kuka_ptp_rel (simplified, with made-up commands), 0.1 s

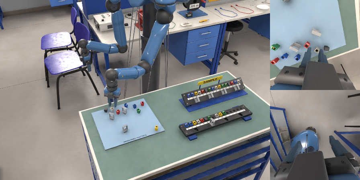R joints 44 -13 124 0 -110 -19, 271 -400 -7, 0 0 -100, -42 -91 0, 94. L joints -8 30 86 -1 -111 29, 606 147 83, 7 0 -100, 37 -93 3, 27. Torso joints 697. Base. Camera 1506 953 1148, -64 -45 -62, -56 83 -3

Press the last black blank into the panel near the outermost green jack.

R: PTP_REL {A1 -0.03, A2 -0.04, A3 0.06, A4 -0.01, A5 0.00, A6 0.03}
L: PTP_REL {A1 -1.18, A2 1.73, A3 -3.79, A4 0.20, A5 0.91, A6 2.33}
